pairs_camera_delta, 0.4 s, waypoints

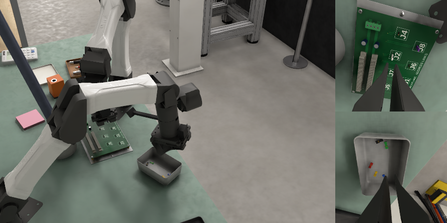R -22 117 1194, 12 78 61, 41 -60 68, 12. L -227 30 1324, -1 78 62, 89 -29 37, 10. Camera 916, 0 -78 -63

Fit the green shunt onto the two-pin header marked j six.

R: position x=-1 y=+8 z=+4 rotation rx=-0.8 ry=-0.5 rz=+1.0 grip=+1 | L: position x=+6 y=-38 z=-34 rotation rx=-7.4 ry=-11.5 rz=-3.7
